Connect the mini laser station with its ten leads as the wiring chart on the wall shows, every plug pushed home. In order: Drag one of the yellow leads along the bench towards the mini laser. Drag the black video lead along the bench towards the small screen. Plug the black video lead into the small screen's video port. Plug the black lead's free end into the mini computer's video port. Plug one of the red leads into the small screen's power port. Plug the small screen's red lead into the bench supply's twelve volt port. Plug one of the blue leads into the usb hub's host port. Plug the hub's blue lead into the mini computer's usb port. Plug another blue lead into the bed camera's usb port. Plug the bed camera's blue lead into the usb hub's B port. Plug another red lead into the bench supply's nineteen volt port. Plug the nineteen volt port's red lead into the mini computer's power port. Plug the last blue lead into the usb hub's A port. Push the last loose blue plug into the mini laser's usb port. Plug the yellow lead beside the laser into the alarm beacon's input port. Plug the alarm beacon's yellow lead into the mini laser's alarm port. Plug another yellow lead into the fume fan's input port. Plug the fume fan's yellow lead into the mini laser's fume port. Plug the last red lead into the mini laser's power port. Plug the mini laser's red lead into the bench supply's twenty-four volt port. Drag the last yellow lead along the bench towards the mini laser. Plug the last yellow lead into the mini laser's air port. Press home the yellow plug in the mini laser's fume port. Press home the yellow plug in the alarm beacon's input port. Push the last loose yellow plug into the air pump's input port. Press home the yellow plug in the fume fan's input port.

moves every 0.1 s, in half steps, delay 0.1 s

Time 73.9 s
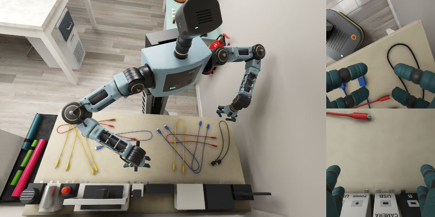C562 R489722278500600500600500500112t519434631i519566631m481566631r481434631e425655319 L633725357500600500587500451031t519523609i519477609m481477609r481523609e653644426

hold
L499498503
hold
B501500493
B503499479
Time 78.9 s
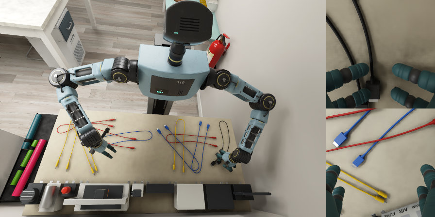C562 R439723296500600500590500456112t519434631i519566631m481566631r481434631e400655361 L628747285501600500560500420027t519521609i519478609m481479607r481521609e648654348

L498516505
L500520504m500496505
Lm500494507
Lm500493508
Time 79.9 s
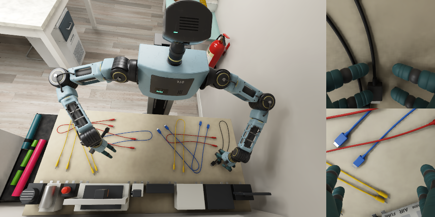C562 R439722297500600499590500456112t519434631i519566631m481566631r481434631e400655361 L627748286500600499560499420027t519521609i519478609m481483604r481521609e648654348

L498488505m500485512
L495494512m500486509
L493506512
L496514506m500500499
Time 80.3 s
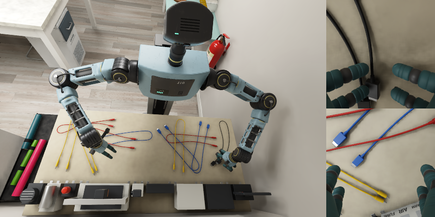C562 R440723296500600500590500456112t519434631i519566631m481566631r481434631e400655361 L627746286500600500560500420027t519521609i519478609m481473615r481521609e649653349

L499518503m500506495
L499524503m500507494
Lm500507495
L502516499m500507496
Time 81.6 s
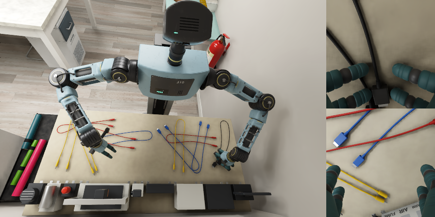C562 R439722296500600500590500456112t519434631i519566631m481566631r481434631e400655361 L626749287501600500560499420027t519521609i519478609m481481607r481521609e648655348

L504508500t500495500i500505500
Lt500495500i500505500m500498502r500495500
Lt500495500i500505500r500495500
Lt500495500r500500501
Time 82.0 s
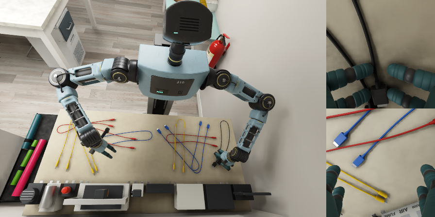C562 R439722296500600500590500456112t519434631i519566631m481566631r481434631e400655361 L626749287500600500561500420014t519514609i519484609m481480606r481516609e648655348

Lt500495500i500505500m500498502
L503508501t500495500i500505500r500502500
Lt500495501m500498503
Lt500495501i500504501m500497503
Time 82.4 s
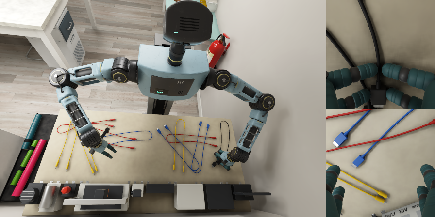C562 R439722296500600500590500456112t519434631i519566631m481566631r481434631e400655361 L626750286500600500561500420001t519507609i519490608m481479606r481515608e648655348

Lt500495501i500504501
Lt500495500i500505500
Lt500498499i500502499m500500502r500498500
Lt500494495i500510493m500508498r500490495
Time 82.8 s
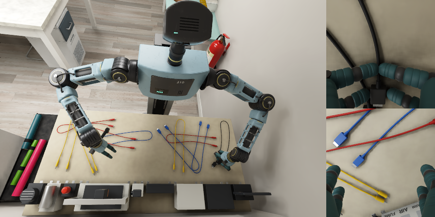C562 R439722296500600500590500456112t519434631i519566631m481566631r481434631e400655361 L627749286501600500561499421000t519505610i519491610m481479607r481516609e648655348

Lt500490491i500516487m500515492r500484489
Lt500489489i500518484m500517490r500483486
Lt500489490i500517485r500485488
Li500516486
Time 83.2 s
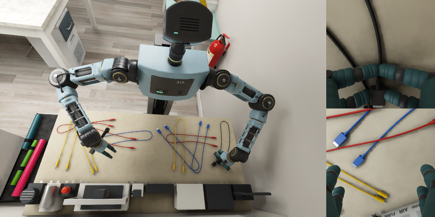C562 R439722296500600500590500456112t519434631i519566631m481566631r481434631e400655361 L627750286500600500561500420000t519504608i519493608m481481605r481512607e648655348

Lm500515492
hold
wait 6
L501466502
L503434501500496500500
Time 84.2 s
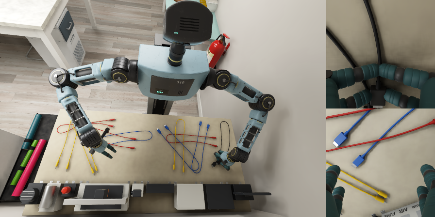C562 R439722296500600500590500456112t519434631i519566631m481566631r481434631e400655361 L626750286500600500561500420000t519504608i519493608m481482605r481512607e648655348

L504418500498480501500
L507422501498460501500t500489491r500487490
L520430490498440501500m500514490
L538438477499426503500
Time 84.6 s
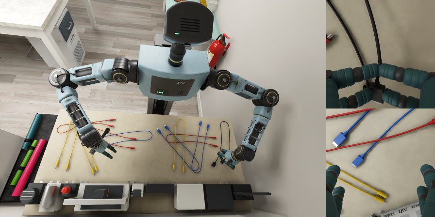C562 R440722296500600500590500456112t519434631i519566631m481566631r481434631e400655361 L628735286500600498575499434000t519503608i519493608m481483607r481510606e651649353

L558458463499420503500i500517486m500515489
L569478455499418503500
L567498456498422501500
L559512456497432499500
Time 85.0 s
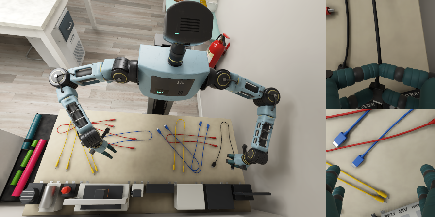C562 R440722296500600500590500456112t519434631i519566631m481566631r481434631e400655361 L638730279499600498596500472000t519503608i519493608m481483607r481510606e651648352

L546532453497454499500
L535546449497474499500
L522554454
L511548463
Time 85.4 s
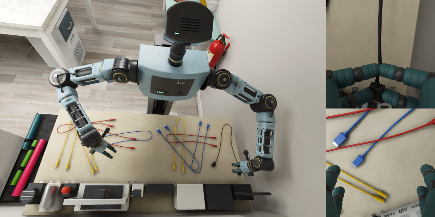C562 R440722296500600500590500456112t519434631i519566631m481566631r481434631e400655361 L646737270499600498600501499000t519504608i519493608m481482607r481510606e646655343

L504532480
hold
hold
hold
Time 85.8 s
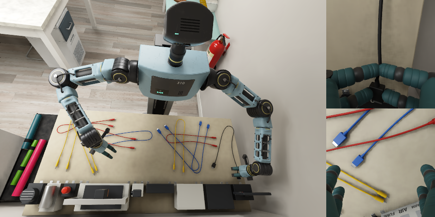C562 R440722296500600500590500456112t519434631i519566631m481566631r481434631e400655361 L647741267500600497600500499000t519504608i519493608m481482608r481510606e644658340

L498500501
L499498503
L500490513
L497484526502498499500
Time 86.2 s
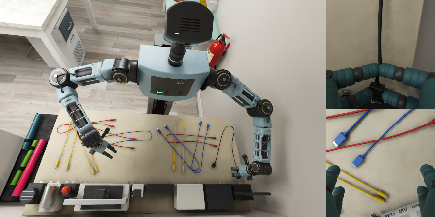C562 R440722296500600500590500456112t519434631i519566631m481566631r481434631e400655361 L647741267500600497600500499000t519504608i519493608m481482608r481510606e644658340

L487496533
L477514531504500500500
L479534521
L487544511
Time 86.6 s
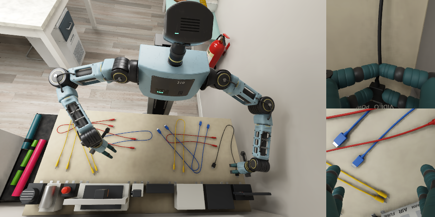C562 R440722296500600500590500456112t519434631i519566631m481566631r481434631e400655361 L644741272501600498600499500000t519504608i519493608m481482608r481510606e646656343

L494546505503500501500
L499538503e489512483
L499524503
hold
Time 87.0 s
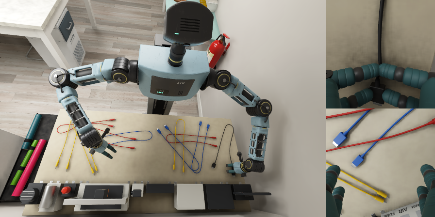C562 R440722296500600500590500456112t519434631i519566631m481566631r481434631e400655361 L643748273500600499600500500000t519504609i519493608m481483607r481510606e645659342

hold
hold
Lm500514491
L503500501500500500500
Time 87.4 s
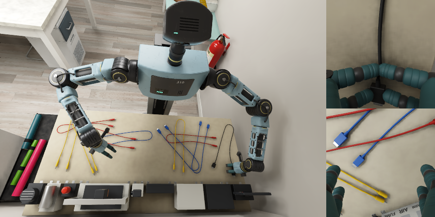C562 R439723296500600500590500456112t519434631i519566631m481566631r481434631e400655361 L643748273500600499600500500000t519504609i519493608m481483606r481511606e645658341

hold
hold
Lm500515490
L501502502
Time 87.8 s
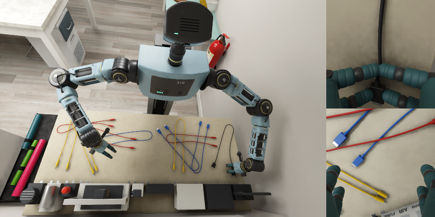C562 R439722296500600500590500456112t519434631i519566631m481566631r481434631e400655361 L643748273500600498600500500000t519504609i519493608m481483607r481510606e645658342

L501500502500500500500
hold
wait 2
L501500502500500500500
hold
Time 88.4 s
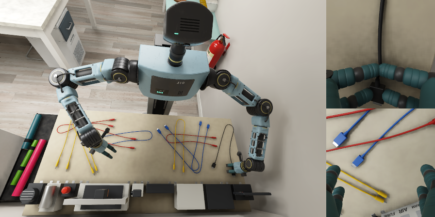C562 R440722296500600500590500456112t519434631i519566631m481566631r481434631e400655361 L643748273499600498600501499000t519504609i519493608m481482607r481510606e645658342

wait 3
Lt500493493i500512489m500512492r500491493
Lt500506499i500499497m500504498r500501500
Lt500516500i500487500m500496501r500511503
Lt500517501i500483501m500494502r500514504
Lt500516501i500484502m500493503r500514504
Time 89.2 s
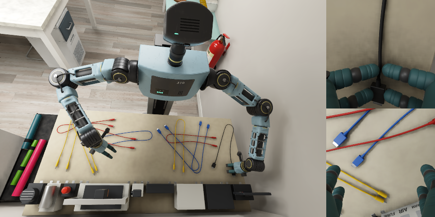C562 R440722296500600500590500456112t519434631i519566631m481566631r481434631e400655361 L644748273499600498600501499009t519513608i519488607m481482607r481515607e645658342

Lt500508501i500492501m500493503r500507502
Lt500503500r500502500
hold
Lt500499500m500501500
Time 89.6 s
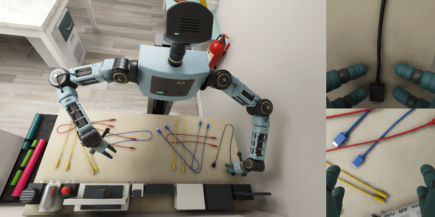C562 R440722296500600500590500456112t519434631i519566631m481566631r481434631e400655361 L644748273499600498600501499031t519524609i519477609m481475610r481524609e645658342

hold
L499504503502500499500m500502499
L497510504504500498500
L497512504
hold
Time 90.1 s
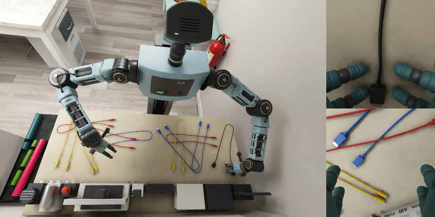C562 R440722296500600500590500456112t519434631i519566631m481566631r481434631e400655361 L643749273500600499600500499030t519523609i519477609m481476609r481523609e645659341

hold
hold
Lt500495500i500504500m500505500r500495500
L499508503
Li500504500
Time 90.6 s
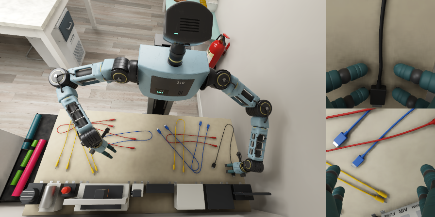C562 R439722296500600500590500456112t519434631i519566631m481566631r481434631e400655361 L643749273500600500600500499027t519521609i519478608m481478608r481522609e644659341

L501508502t500496501i500504501m500504501r500496501
L501508502t500496501i500504501m500504501r500496501
L501510502t500496501i500504501m500504501r500496501
Lt500496501i500504501m500499501r500501501
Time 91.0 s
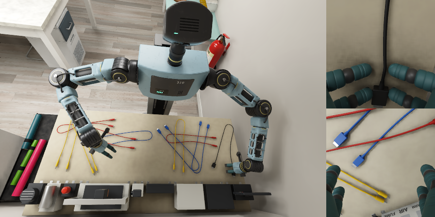C562 R439722296500600500590500456112t519434631i519566631m481566631r481434631e400655361 L643750273500600500600500499018t519516609i519482608m481482608r481518609e644659341

L501510502t500495500i500504500
Lt500495500i500504500
Lt500496501i500504501
Lt500496501i500504501
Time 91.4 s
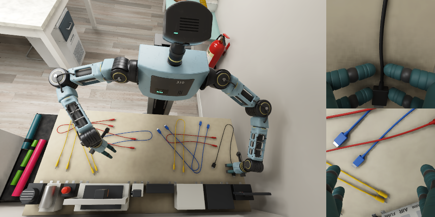C562 R439723296500600500590500456112t519434631i519566631m481566631r481434631e400655361 L643750273500600499600500499006t519510608i519488608m481483608r481517608e644659341

Lt500496501i500504501
Lt500496501i500504501
Lt500496501i500504501r500501501
Lt500499500i500501500m500501500r500499500
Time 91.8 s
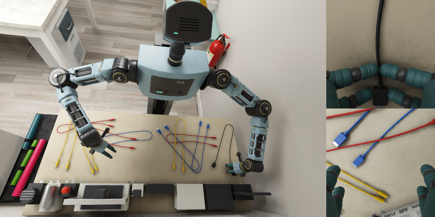C562 R439722296500600500590500456112t519434631i519566631m481566631r481434631e400655361 L643750273500600500600500499000t519506609i519490609m481482608r481517608e644659341

L499510503t500495496i500508494m500509495r500491495
Lt500491492i500514488m500516489r500484489
Lt500489490i500517485m500518486r500482486
Lt500490492i500516487m500517488r500483488
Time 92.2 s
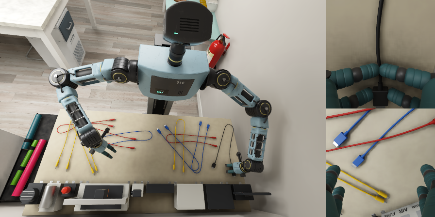C562 R439722296500600500590500456112t519434631i519566631m481566631r481434631e400655361 L643750273500600500600500499000t519505608i519492607m481484607r481516607e644659341

hold
Lm500516489r500484489
L501490502i500514488
L501466502
L503442496
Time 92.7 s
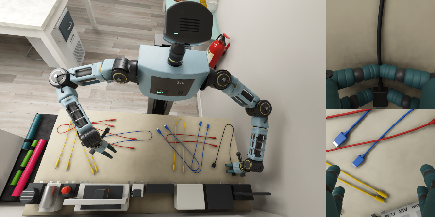C562 R440722296500600500590500456112t519434631i519566631m481566631r481434631e400655361 L643748273500600500600500499000t519504607i519494607m481485607r481515607e645658341

L505430488497500499500
L510442480496500500500
L515480475
L515512475
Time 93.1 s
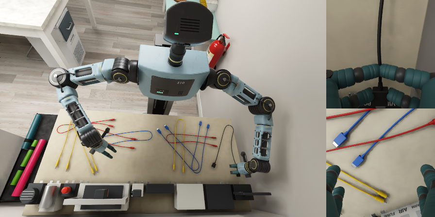C562 R440722296500600500590500456112t519434631i519566631m481566631r481434631e400655361 L645739270500600498600500500000t519504607i519494607m481485607r481515607e646655343

hold
L504510494
L501502502497500499500
hold
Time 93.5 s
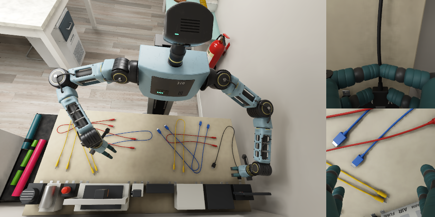C562 R440722296500600500590500456112t519434631i519566631m481566631r481434631e400655361 L646742267500600498600500500000t519504607i519494607m481485607r481515607e644657340

hold
hold
hold
hold
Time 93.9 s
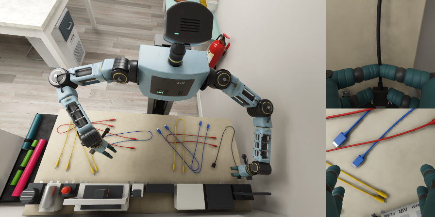C562 R440722296500600500590500456112t519434631i519566631m481566631r481434631e400655361 L646742268500600497600500500000t519504607i519494607m481485607r481515607e645657340

L498498501
L497498499
hold
hold
hold
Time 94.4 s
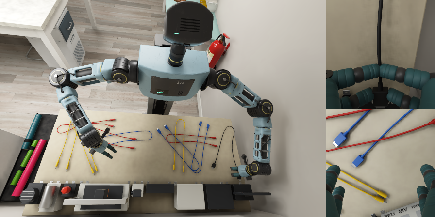C562 R440722296500600500590500456112t519434631i519566631m481566631r481434631e400655361 L646742267500600497600500500000t519504607i519494607m481485607r481515607e645657340

hold
L502498499
L502498495
L502496490
L503496488
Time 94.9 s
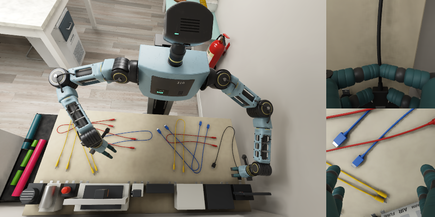C562 R440722296500600500590500456112t519434631i519566631m481566631r481434631e400655361 L646742266500600497600500500000t519504607i519494607m481485607r481515607e644658339

L503496488
L504498489
L499498489
L499498489
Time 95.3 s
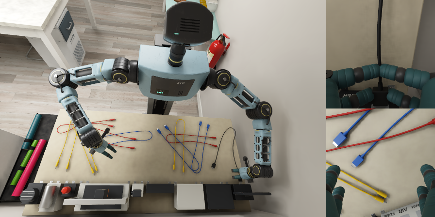C562 R440722296500600500590500456112t519434631i519566631m481566631r481434631e400655361 L647741264500600497600500500000t519504607i519494607m481485607r481515607e643658337

L499498489498502501500
L501498488
L498498487
L497498486500500500500
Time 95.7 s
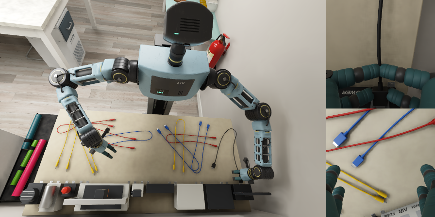C562 R440722296500600500590500456112t519434631i519566631m481566631r481434631e400655361 L647741262500600497600500499000t519504607i519494607m481485607r481515607e642659336

L499500485
L500500482
L499500480r500484488
L500500478
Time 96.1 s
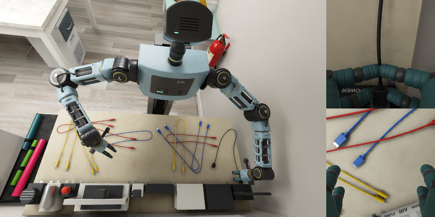C562 R440722297500600500590500456112t519434631i519566631m481566631r481434631e400655361 L647741261500600496600500499000t519504607i519494607m481484607r481515607e641660334

L500500482
hold
Lm500517487
hold
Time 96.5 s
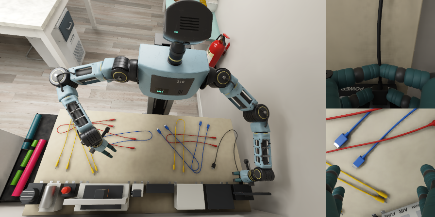C562 R440722297500600499590500456112t519434631i519566631m481566631r481434631e400655361 L647741260500600496600500499000t519504607i519494607m481484608r481515607e639660333

hold
L499500494t500492493i500513489m500516488r500485489
L499500503t500500497i500504495m500509493r500492494
L499500503t500513502i500490501m500499500r500502500
L499494503t500517502i500484502m500493501r500508501
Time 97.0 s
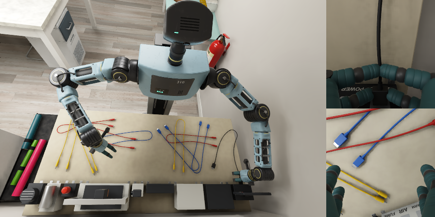C562 R440722297500600500590500456112t519434631i519566631m481566631r481434631e400655361 L647741260500600496600500499000t519506607i519493606m481484608r481515608e640660333

L498470505t500518503i500482503m500492502r500508502
L495442512t500510501i500488502m500493501r500508501
L474424528502508499500t500504500i500495501m500497501r500503501
L450424542503518501500i500499500
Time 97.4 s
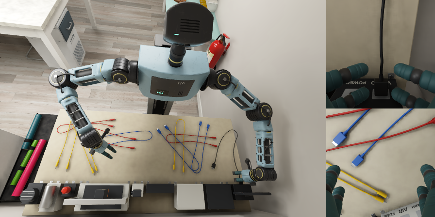C562 R440723296500600500590500456112t519434631i519566631m481566631r481434631e400655361 L646736261500600496600500499031t519524609i519477609m481477609r481523609e642658335

L419446557503532501500t500499500
L397470568504544500500
L384492572504550500500
L383500570505550502500
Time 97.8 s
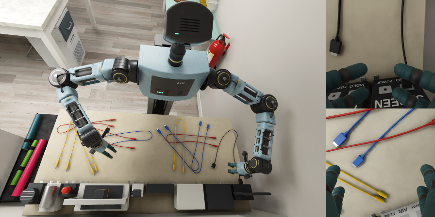C562 R440722296500600500590500456112t519434631i519566631m481566631r481434631e400655361 L632727270500600497598499479031t519523609i519476609m481476609r481524609e647652343

L397502562505544502500
L416502552505536502500e501498502
L447502533e500494496
L475502517503512501500e500496496
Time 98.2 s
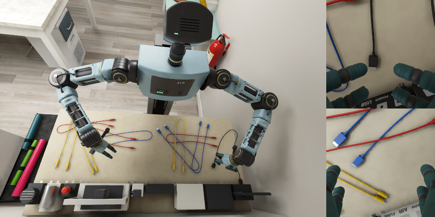C562 R440722296500600500590500456112t519434631i519566631m481566631r481434631e400655361 L615727280500600499589499455030t519523609i519476609m481476609r481524609e649651346

hold
hold
hold
hold
L499498503
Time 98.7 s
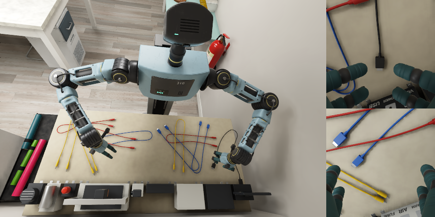C562 R440722296500600500590500456112t519434631i519566631m481566631r481434631e400655361 L614727281500600500588500452030t519523609i519476609m481476609r481524609e649651346

L500514504
L502542508
L503572510500502500500
L503596512
L502598508498502501500
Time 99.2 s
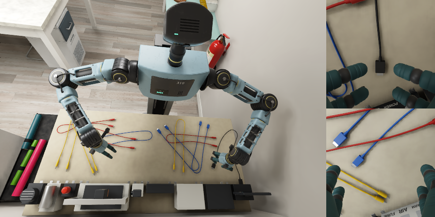C562 R440722296500600500590500456112t519434631i519566631m481566631r481434631e400655361 L614734282500600501588500452030t519523609i519476609m481476609r481524609e648653345

L502584508
L500558504
L500530504
hold
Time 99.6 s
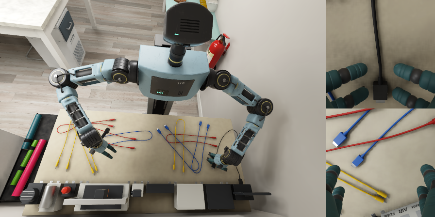C562 R440722296500600500590500456112t519434631i519566631m481566631r481434631e400655361 L614749283499600501587501452030t519523609i519476609m481476609r481524609e646658343

hold
hold
hold
Lt500495500i500505500m500505500r500495500
L500508504
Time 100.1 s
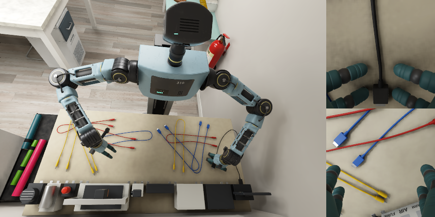C562 R439723296500600500590500456112t519434631i519566631m481566631r481434631e400655361 L614749283500600500587500451030t519523609i519477609m481477609r481523609e646659343

hold
Lt500496501i500504501m500505501r500496501
Lt500496501i500504501m500504501r500496501
L501508502t500496501i500504501m500504501r500496501
